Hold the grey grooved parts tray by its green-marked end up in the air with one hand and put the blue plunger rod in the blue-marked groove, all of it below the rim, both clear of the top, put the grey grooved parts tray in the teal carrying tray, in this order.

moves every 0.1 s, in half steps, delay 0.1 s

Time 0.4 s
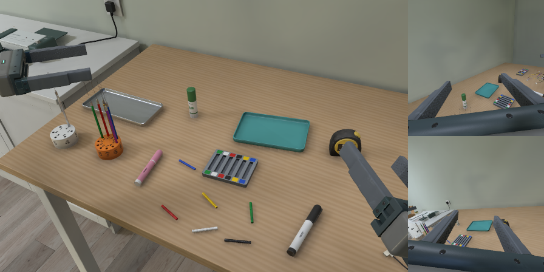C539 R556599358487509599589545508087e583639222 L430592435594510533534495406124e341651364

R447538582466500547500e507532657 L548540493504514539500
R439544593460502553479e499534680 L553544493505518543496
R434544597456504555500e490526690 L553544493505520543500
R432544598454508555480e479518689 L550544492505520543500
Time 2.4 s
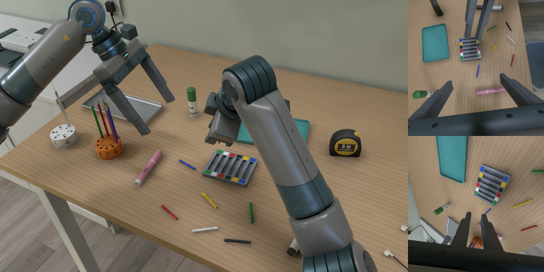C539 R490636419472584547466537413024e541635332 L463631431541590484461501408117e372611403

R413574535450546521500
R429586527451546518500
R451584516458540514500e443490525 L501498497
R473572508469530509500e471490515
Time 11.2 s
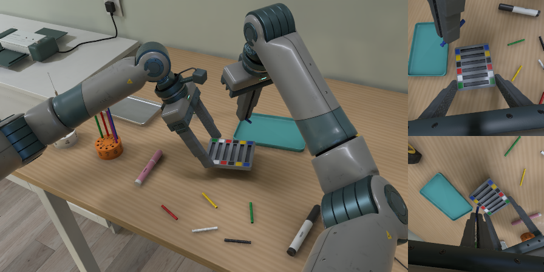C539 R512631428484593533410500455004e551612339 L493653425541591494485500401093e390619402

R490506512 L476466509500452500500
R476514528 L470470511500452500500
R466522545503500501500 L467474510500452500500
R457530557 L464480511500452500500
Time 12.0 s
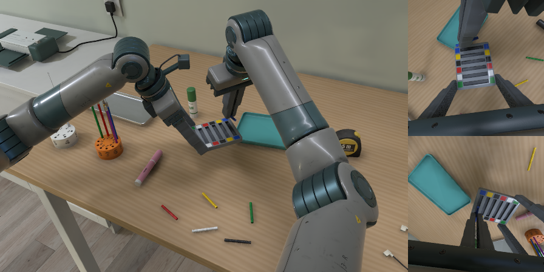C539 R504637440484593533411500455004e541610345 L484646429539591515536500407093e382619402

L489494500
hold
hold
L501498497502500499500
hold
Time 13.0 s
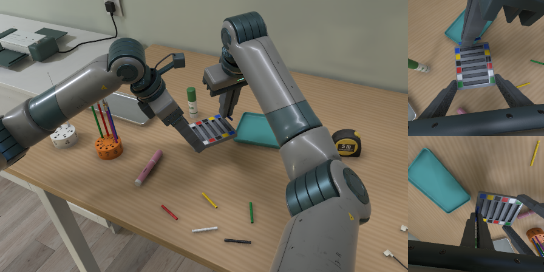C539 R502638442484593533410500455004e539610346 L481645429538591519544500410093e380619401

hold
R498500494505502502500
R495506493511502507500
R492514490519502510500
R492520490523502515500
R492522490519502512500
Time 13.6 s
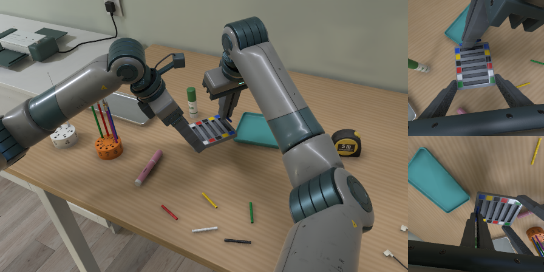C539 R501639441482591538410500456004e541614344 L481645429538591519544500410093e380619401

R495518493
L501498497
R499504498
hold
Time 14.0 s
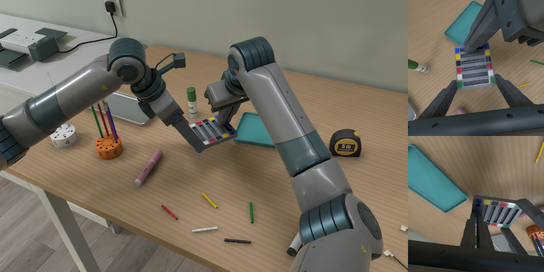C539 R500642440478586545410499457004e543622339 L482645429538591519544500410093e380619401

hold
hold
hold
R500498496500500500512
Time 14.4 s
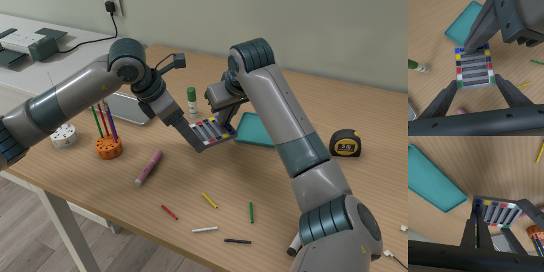C539 R500643441478586545410499457004e543622339 L482646429538591519544500410093e381619401

hold
hold
L501496497
hold
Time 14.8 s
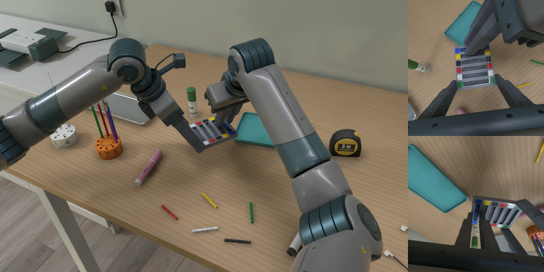C539 R500643440478586545410499457016e543622339 L482645429538591519544500410093e381619401

hold
R502486499
R507472495
R519454478
R534444453500500500506 L501496497500498500500
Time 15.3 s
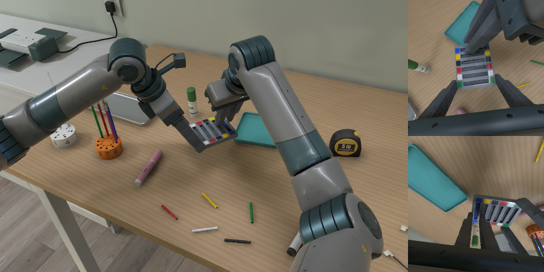C539 R501641440478586545410499457016e543621339 L482645429538591519544500410093e381619401

R550446422 L513496500500494500500
R560454399500500500507 L529496504500488500500
R569466382 L558498513501476502500
R572474377500500500507e585520425 L584498520501464502500
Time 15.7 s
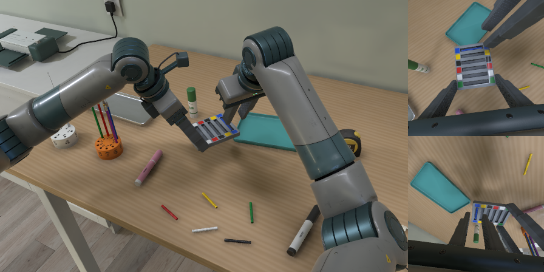C539 R508633429478586546410499457029e551621335 L484645430537591520547500412093e382619402

R573480375e600504414 L605498525501454502500
R573482375498498501507e604494408 L616496525501450502500
R568484379e607478404 L619498526500448500500
R559486390498498501507e592478410 L621496525500448500500
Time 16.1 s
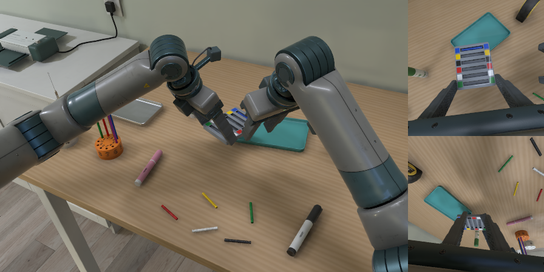C539 R521629408478586546410500457043e570622318 L502646435529592528569500428093e406617402

R544488413e568480430 L619502526500448500500
R530492438 L617506527500448500500
R516496464 L607522524502448499500
L594538523502450499500e625462458
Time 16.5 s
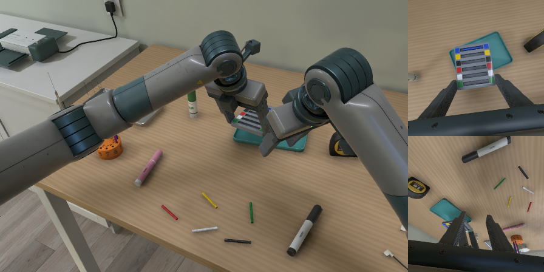C539 R528628397478586546410500457050e579620310 L519647439520592533585500448093e424613399

R500496494498500501500 L563544515502460499500e589476465
L531542510502470499500e553488476
L508528504
hold
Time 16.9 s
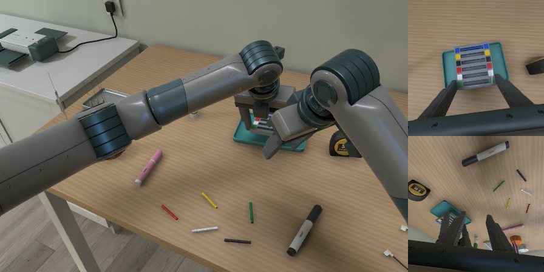C539 R528628396477586545410499457050e580620308 L529654441512592537595500468093e441609393

R497498499
hold
hold
hold
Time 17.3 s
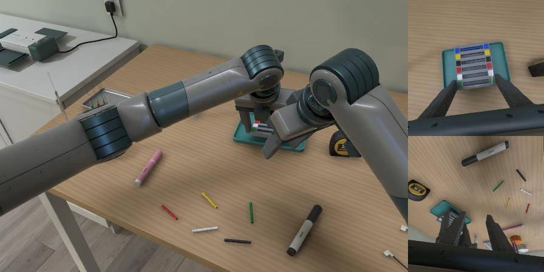C539 R528628396477586545410499457050e580620308 L529655441512592537595500469093e441609392

hold
hold
R494498500 L494496500
hold
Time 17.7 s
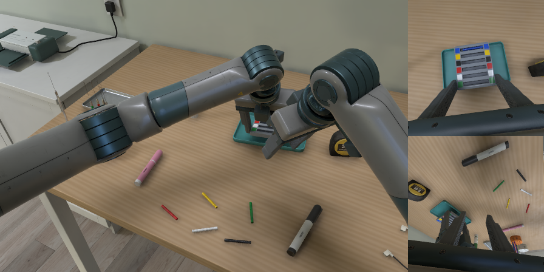C539 R528628396477586545410499457050e580620308 L529655441512592537595500469093e441609392

hold
L496496500
hold
hold
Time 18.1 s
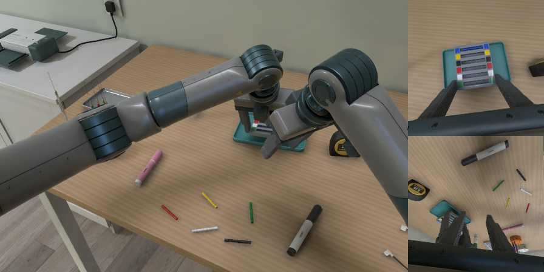C539 R528628396477586545410499457050e580620308 L529655441512592537595500469093e441609393

L497504499498500501500
L497512499494500502500
L500518500
L500518500
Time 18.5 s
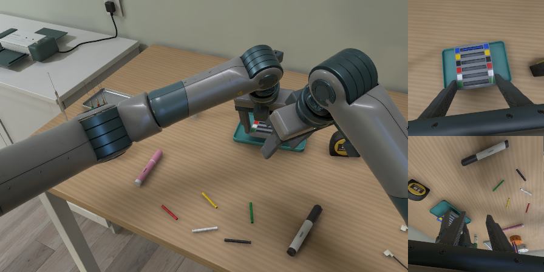C539 R528628396477586545410499457050e580620308 L529657441511593535595500469093e442609392

L501512504498500501500
L500508504
L500506504
L498506505504500499500
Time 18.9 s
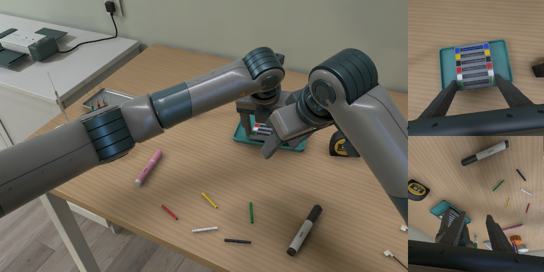C539 R528628396477586545410499457050e580620308 L529659442510594534595501469093e442609392

L497510503507500497500
L496512501509500495500
L497514497511500494500
L499514496509500497500
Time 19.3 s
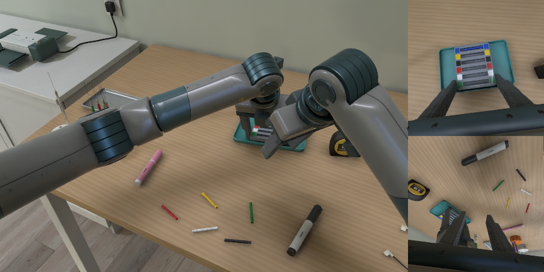C539 R528628396477586545410499457050e580620308 L529661443512592537595500469093e442611392

L499508496507500497500
hold
hold
L496498500
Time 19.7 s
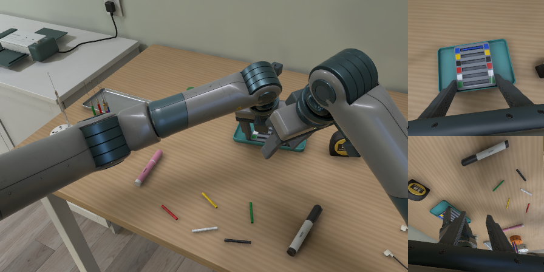C539 R528628396477586545410499457050e580620308 L530662442513591540595500469093e440614392

hold
hold
L497498499500500500515
hold
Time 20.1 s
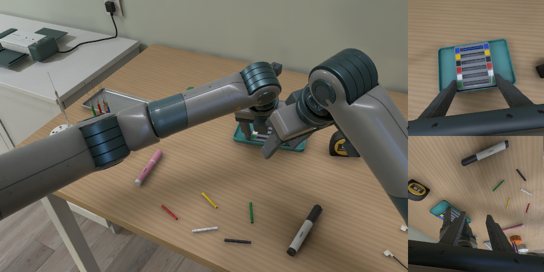C539 R528628396477586545410499457050e580620308 L529662443513591540595500469093e439614392

hold
hold
L497492499
L497484499
L497466499
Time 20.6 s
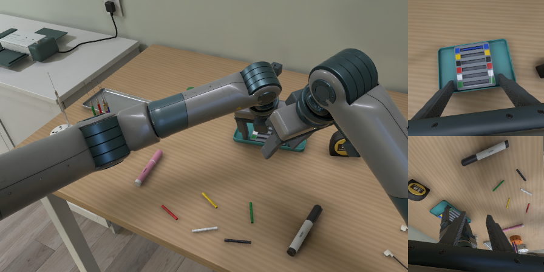C539 R528628396477586545410499457050e580620308 L529662443513591540595500469108e439614392

L495446498
L488424490
L477406479e483456523
L463408465e469454531
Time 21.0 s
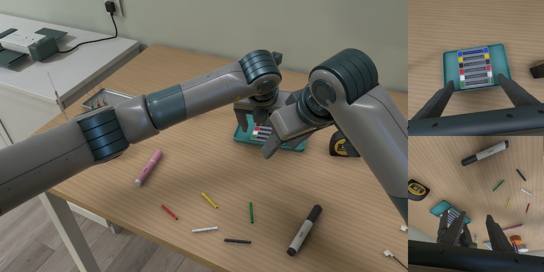C539 R528628396477586545410499457050e580620308 L528652441513591540595500469108e438609394

L454418457e461460532
L454442457e459466528
L463460465e467474521
L474478476e478478515
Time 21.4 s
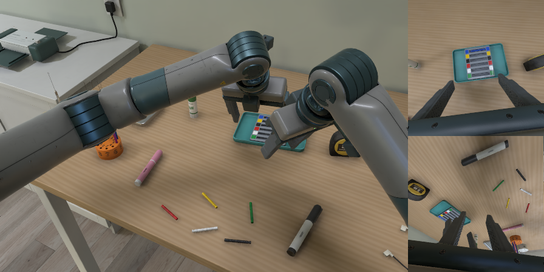C539 R528628396477586545410499457050e580620308 L522641435514590541595500469108e431603399

hold
R497498499
hold
hold
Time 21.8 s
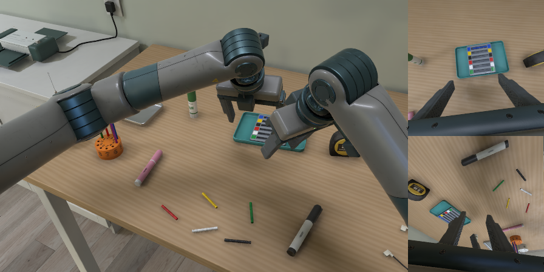C539 R528628396477586545410499457050e580620308 L520640434513590540595500469108e430602400

hold
hold
L499498496
hold
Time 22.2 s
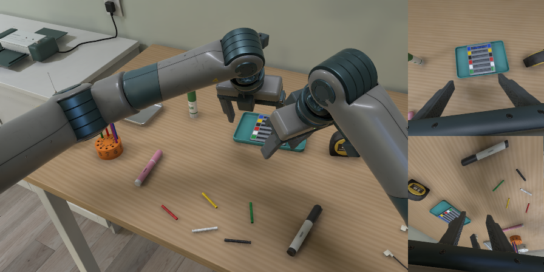C539 R528628396477586545410499457050e580620308 L520640434513591540595500469108e430601400

hold
L499498498
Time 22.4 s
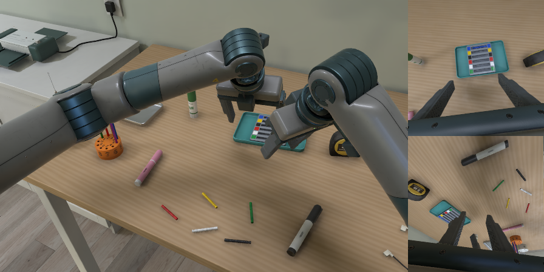C539 R528628396477586545410499457050e580620308 L520640434513591540595500469108e430602400

done
